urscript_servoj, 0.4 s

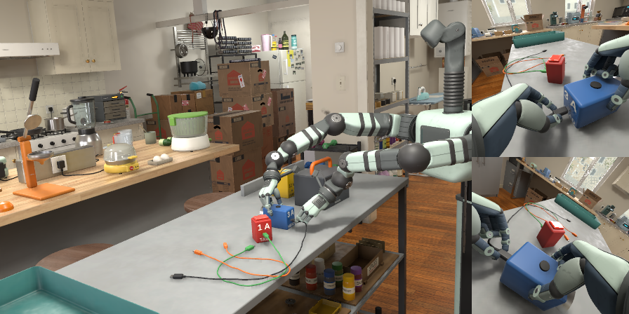R joints 101 20 39 47 2 -40 -45, 678 -141 55, -13 29 -95, 84 53 5, 37, tips 11 0 105, 12 62 105, 5 38 54, -9 35 47. L joints 88 2 81 73 55 44 25, 620 -72 36, 37 -55 -75, -79 -62 7, 2, tips 12 -29 104, 13 -50 105, 6 -38 53, -8 -36 47. Torso joints 690. Base. Camera 1226 1293 573, -27 -94 -20, -95 29 -7
servoj([1.7643, 0.3422, 0.6846, 0.8233, 0.0417, -0.6909, -0.7902]) # right
rq_move(137) # right
set_thumb([0.011, 0.000, 0.105]) # right
set_index([0.012, 0.062, 0.105]) # right
set_middle([0.005, 0.038, 0.054]) # right
set_ring([-0.009, 0.035, 0.047]) # right
servoj([1.5392, 0.0419, 1.4062, 1.2823, 0.9635, 0.7626, 0.4340]) # left
rq_move(249) # left
set_thumb([0.012, -0.029, 0.104]) # left
set_index([0.013, -0.050, 0.105]) # left
set_middle([0.006, -0.038, 0.053]) # left
set_ring([-0.008, -0.036, 0.047]) # left
set_torso([0.690])
set_base([0.000, 0.000, 0.0000])

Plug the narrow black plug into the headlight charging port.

servoj([1.7197, 0.3208, 0.6868, 0.7964, 0.0600, -0.7174, -0.7662]) # right
rq_move(186) # right
set_thumb([0.016, 0.045, 0.096]) # right
set_index([0.019, 0.025, 0.088]) # right
set_middle([0.005, 0.038, 0.053]) # right
servoj([1.5371, 0.0183, 1.4026, 1.2387, 0.9433, 0.7451, 0.4139]) # left
rq_move(255) # left
set_thumb([0.017, -0.045, 0.098]) # left
set_index([0.016, -0.033, 0.098]) # left
set_torso([0.689])
set_base([0.000, 0.000, 0.0004])
